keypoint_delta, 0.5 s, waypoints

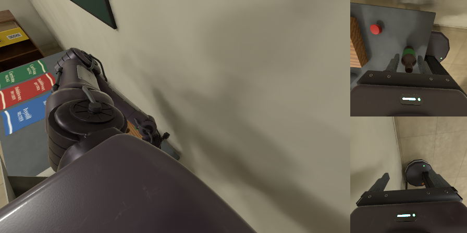R 390 552 -348, 0 100 0, -74 0 -67, 110. L -100 742 259, 0 100 0, 68 0 -73, 50. Base. Head 48 54. Camera 803, 0 81 59, 100 0 0

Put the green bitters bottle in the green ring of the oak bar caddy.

R500500500500500500500500500 L501500499491500511507499493
